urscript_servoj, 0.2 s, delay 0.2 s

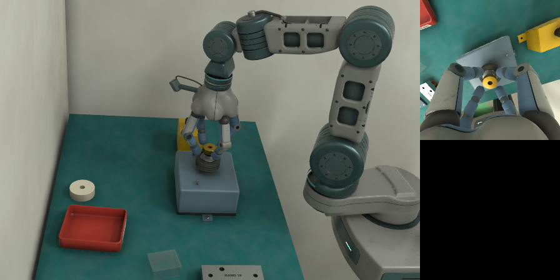R joints -7 33 -5 119 -1 67 133, 484 -106 145, 0 1 -100, -93 -37 0, 43, tips 0 -31 158, 31 0 157, 0 31 158, -31 0 158. Torso joints 561. Base. Camera 681 956 870, -15 -82 -55, -99 11 11
servoj([-0.1154, 0.5702, -0.0920, 2.0697, -0.0107, 1.1681, 2.3200])
rq_move(186)
set_thumb([0.000, -0.031, 0.158])
set_index([0.031, 0.000, 0.157])
set_middle([0.000, 0.031, 0.158])
set_ring([-0.031, 0.000, 0.158])
set_torso([0.561])
set_base([0.000, 0.000, 0.0000])

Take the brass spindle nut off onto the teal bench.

servoj([-0.2121, 0.7024, -0.0621, 2.0380, 0.0016, 1.1651, 2.9592])
set_thumb([0.000, -0.031, 0.157])
set_middle([0.000, 0.031, 0.157])
set_ring([-0.031, 0.000, 0.157])
set_base([0.000, 0.000, 0.0003])
